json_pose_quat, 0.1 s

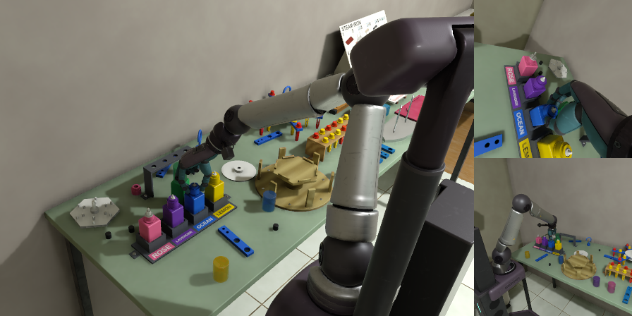R 532 -10 110, -1 0 -100, 72 70 -1, 22, tips 14 27 124, 24 64 125, 6 64 125, -10 41 58, -21 40 52. Base. Camera -188 667 880, 53 -63 -56, -74 -67 5
{"arm": {"position": [0.532, -0.010, 0.110], "rotation": [0.005, -0.390, -0.921, 0.002], "gripper": 0.022, "thumb": [0.014, 0.027, 0.124], "index": [0.024, 0.064, 0.125], "middle": [0.006, 0.064, 0.125], "ring": [-0.010, 0.041, 0.058], "little": [-0.021, 0.040, 0.052]}, "base": [0.000, 0.000, 0.000]}

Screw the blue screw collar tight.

{"arm": {"rotation": [0.001, -0.551, -0.834, 0.002], "gripper": 0.007, "thumb": [0.017, 0.044, 0.119], "index": [0.022, 0.054, 0.123], "middle": [0.005, 0.057, 0.122], "ring": [-0.011, 0.042, 0.057], "little": [-0.021, 0.041, 0.052]}}
